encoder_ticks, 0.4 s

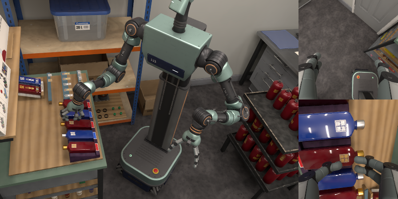R joints 10 11 100 -1 -97 42, 516 -344 110, 23 -22 -95, 69 -65 32, 25, tips 0 -22 130, 12 20 130, -12 21 130. L joints -10 41 137 32 -92 119, 421 311 212, 43 0 -90, 0 -100 0, 126, tips 0 75 145, 12 -74 147, -12 -74 147. Torso joints 785. Base. Camera 1209 422 1331, -65 -29 -71, -52 85 13
2164,2174,3190,2032,945,2530,25,0,-22,130,12,20,130,-12,21,130,1929,2514,3606,2412,997,3400,126,0,75,145,12,-74,147,-12,-74,147,785,0,0,2048

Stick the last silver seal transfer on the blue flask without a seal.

2162,2192,3200,2059,933,2536,27,0,-23,130,12,23,130,-12,23,130,1929,2514,3606,2412,998,3400,126,0,75,145,12,-74,147,-12,-74,147,785,0,0,2048
